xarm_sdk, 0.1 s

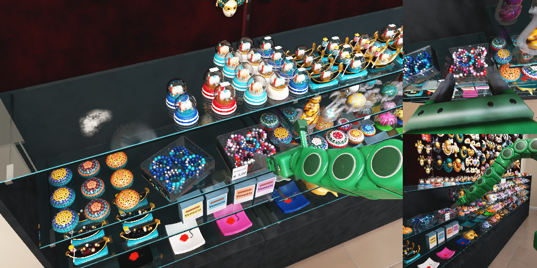R 467 653 94, 54 63 -57, 76 -65 0, 72. Camera -146 581 755, 65 29 -70, 40 -92 -1
arm.set_servo_cartesian([466.6, 653.1, 93.8, -179.8, -55.4, 49.1])
arm.set_gripper_position(647)

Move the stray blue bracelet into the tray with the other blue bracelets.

arm.set_servo_cartesian([481.7, 678.5, 87.0, -179.9, -59.6, 49.6])
